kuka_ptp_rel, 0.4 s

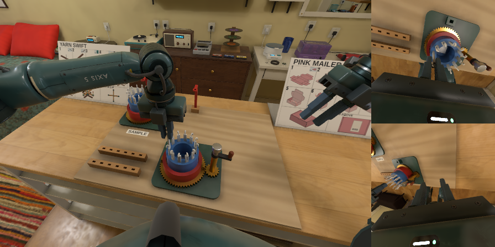R joints 125 84 -112 106 -63 90 38, 385 -367 245, 5 38 -92, -24 -89 -38, 34. L joints 93 19 -88 97 -86 91 -118, 427 15 178, -1 -3 -100, -29 -96 3, 9. Torso joints 396. Base. Head -6 43. Camera 112 -8 509, 73 -7 -68, -10 -100 0

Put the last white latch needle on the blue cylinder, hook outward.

R: PTP_REL {A1 -0.05, A2 -0.12, A3 -0.03, A4 -0.13, A5 0.03, A6 -0.04, A7 -0.04}
L: PTP_REL {A1 -2.62, A2 0.07, A3 -1.88, A4 0.23, A5 -2.76, A6 -2.38, A7 -0.01}
L: GRIP(0.2)
